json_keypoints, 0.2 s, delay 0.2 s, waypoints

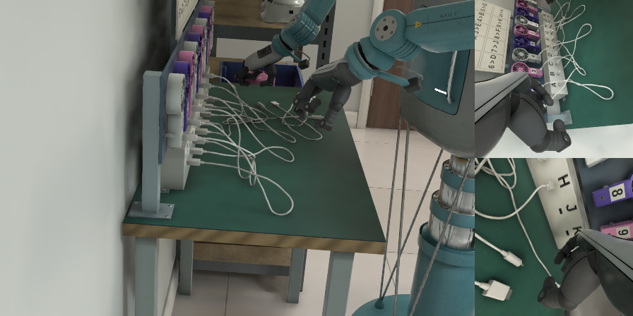R 364 -528 45, -6 -43 -90, 99 -14 0, 15, tips 17 26 106, 18 68 108, 6 44 74. L 498 191 201, 48 12 -87, -22 97 1, 18, tips 17 -24 106, 17 -70 108, 7 -44 75. Base. Camera 940 1234 605, -27 -88 -39, -96 27 6
{"right": {"points": [370.8, -476.8, 153.7, 346.6, -525.5, 45.3, 381.2, -530.4, 45.4], "thumb": [17.2, 26.0, 106.0], "index": [17.6, 68.3, 107.5], "middle": [6.5, 43.6, 74.1]}, "left": {"points": [440.2, 177.0, 304.8, 493.8, 209.5, 200.8, 502.3, 172.7, 200.5], "thumb": [17.4, -24.2, 106.5], "index": [17.3, -70.0, 107.7], "middle": [6.5, -43.7, 74.7]}, "base": [0.0, 0.0, 0.000]}

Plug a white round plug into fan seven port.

{"right": {"points": [377.8, -435.4, 147.4, 339.5, -480.9, 41.7, 371.8, -494.7, 41.8], "thumb": [17.1, 25.8, 106.0], "index": [17.0, 67.5, 107.3], "middle": [6.5, 43.7, 73.8]}, "left": {"points": [440.5, 177.7, 304.4, 494.1, 210.1, 200.3, 502.5, 173.5, 200.1], "thumb": [17.3, -24.0, 106.5], "index": [17.3, -69.9, 107.6], "middle": [6.5, -43.8, 74.8]}}
